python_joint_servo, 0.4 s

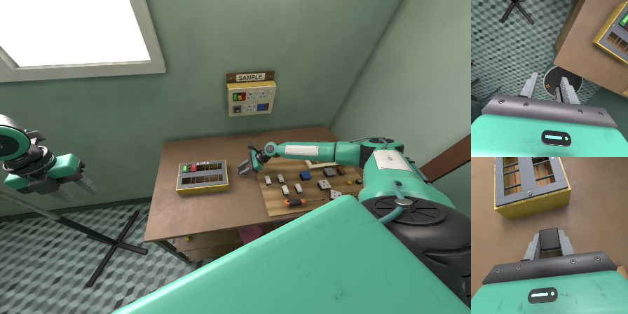R joints 49 59 -80 91 113 -33 -65, 576 -272 28, 26 66 -71, 93 -36 0, 37. L joints 88 59 -81 119 93 -97 59, 497 277 317, 0 1 -100, -1 -100 -1, 48. Torso joints 705. Base. Head -24 49. Camera 126 -32 713, 60 -27 -75, -41 -91 0
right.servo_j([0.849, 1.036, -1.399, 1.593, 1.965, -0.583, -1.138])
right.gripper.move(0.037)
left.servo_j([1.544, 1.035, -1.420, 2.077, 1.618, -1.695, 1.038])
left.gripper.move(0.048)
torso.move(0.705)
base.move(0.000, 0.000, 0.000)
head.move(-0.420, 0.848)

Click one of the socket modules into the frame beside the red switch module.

right.servo_j([0.968, 1.064, -1.486, 1.652, 1.806, -0.642, -0.930])
right.gripper.move(0.027)
head.move(-0.418, 0.849)
